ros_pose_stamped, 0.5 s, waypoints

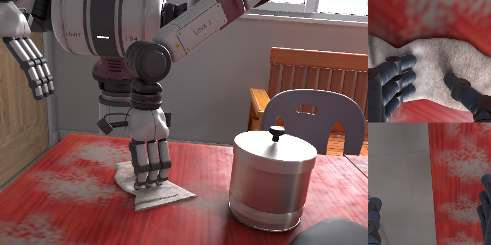R 633 -74 933, 0 0 -100, 0 100 0, 126, tips 0 -75 145, 23 74 147, 0 74 147, -23 74 147. L 602 185 761, 0 0 -100, -84 -54 0, 36, tips 0 28 145, 23 -26 147, 0 -26 146, -23 -26 147. Camera 1209 281 1076, -95 -3 -31, -6 100 7
right_pose: {position: {x: 0.6326, y: -0.0741, z: 0.9329}, orientation: {x: 0.000, y: 1.000, z: 0.000, w: 0.000}}
right_gripper: {position: 0.1261}
right_thumb: {thumb_x: 0.0000, thumb_y: -0.0753, thumb_z: 0.1451}
right_index: {index_x: 0.0230, index_y: 0.0736, index_z: 0.1467}
right_middle: {middle_x: 0.0000, middle_y: 0.0736, middle_z: 0.1467}
right_ring: {ring_x: -0.0230, ring_y: 0.0736, ring_z: 0.1467}
left_pose: {position: {x: 0.6018, y: 0.1851, z: 0.7608}, orientation: {x: -0.877, y: 0.480, z: -0.001, w: 0.002}}
left_gripper: {position: 0.0360}
left_thumb: {thumb_x: 0.0000, thumb_y: 0.0281, thumb_z: 0.1449}
left_index: {index_x: 0.0230, index_y: -0.0257, index_z: 0.1467}
left_middle: {middle_x: 0.0000, middle_y: -0.0257, middle_z: 0.1465}
left_ring: {ring_x: -0.0230, ring_y: -0.0259, ring_z: 0.1467}

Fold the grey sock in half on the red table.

right_pose: {position: {x: 0.6330, y: -0.0737, z: 0.9329}, orientation: {x: 0.000, y: 1.000, z: 0.000, w: 0.000}}
left_pose: {position: {x: 0.5984, y: 0.1843, z: 0.7591}, orientation: {x: -0.880, y: 0.474, z: 0.001, w: -0.003}}
left_gripper: {position: 0.0223}
left_thumb: {thumb_x: 0.0000, thumb_y: 0.0206, thumb_z: 0.1449}
left_index: {index_x: 0.0230, index_y: -0.0176, index_z: 0.1467}
left_middle: {middle_x: 0.0000, middle_y: -0.0182, middle_z: 0.1464}
left_ring: {ring_x: -0.0230, ring_y: -0.0184, ring_z: 0.1466}
